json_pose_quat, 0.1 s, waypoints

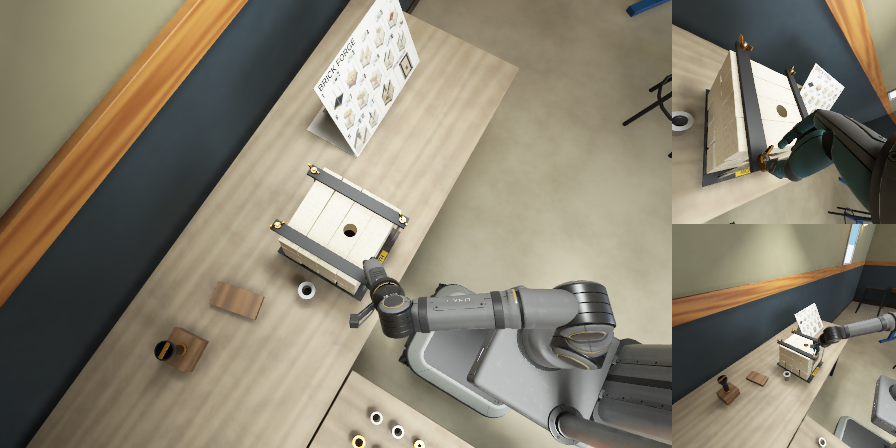R 528 114 259, 0 0 -100, 67 -74 0, 11, tips 13 22 104, 13 56 105, 6 37 62. Base. Camera 522 282 1243, 14 -23 -96, -86 -51 0
{"arm": {"position": [0.528, 0.114, 0.259], "rotation": [0.002, 0.932, 0.362, -0.002], "gripper": 0.011, "thumb": [0.013, 0.022, 0.104], "index": [0.013, 0.056, 0.105], "middle": [0.006, 0.037, 0.062]}, "base": [0.000, 0.000, 0.000]}

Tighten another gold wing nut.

{"arm": {"position": [0.528, 0.114, 0.262], "rotation": [-0.002, 0.853, 0.523, -0.002], "index": [0.012, 0.055, 0.105]}, "base": [0.000, 0.000, 0.001]}
